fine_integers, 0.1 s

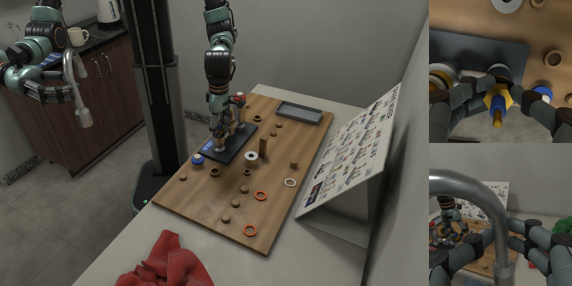R 605 -31 367, 14 97 -17, 99 -15 0, 13, tips 0 -15 144, 12 15 145, -12 15 145. L 439 316 117, 0 1 -100, 92 -40 0, 21, tips 0 19 144, 12 -14 145, -12 -25 147. Base. Camera 1230 341 717, -77 -4 -64, -3 100 -3
60515,-3086,36749,-14523,-12568,-12209,1254,0,-1498,14356,1151,1469,14541,-1151,1464,14541,43904,31596,11729,-26221,-17209,-88,2139,0,1928,14424,1152,-1372,14452,-1152,-2470,14676,0,0,0

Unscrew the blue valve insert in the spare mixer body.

60504,-3155,36784,-14525,-12551,-12200,0,0,1633,12538,1152,-1517,12856,-1152,-1400,13048,43848,31161,11820,-29087,-11768,-85,3500,0,2928,14524,1152,-2772,14552,-1151,-3170,14676,9,1,0
